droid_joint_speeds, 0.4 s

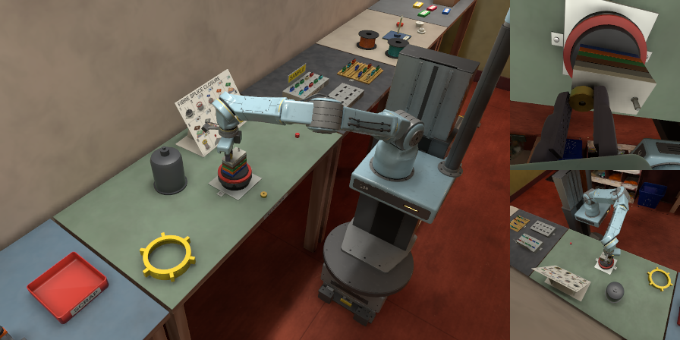R joints 19 62 -65 74 28 92 136, 462 -467 149, 0 1 -100, -92 -40 0, 24. Torso joints 518. Camera 1303 264 1040, -61 -45 -66, -60 80 0

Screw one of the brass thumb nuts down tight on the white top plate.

[-0.05, 0.06, -0.12, 0.02, 0.06, 0.08, 0.40, 1.00, 0.000]
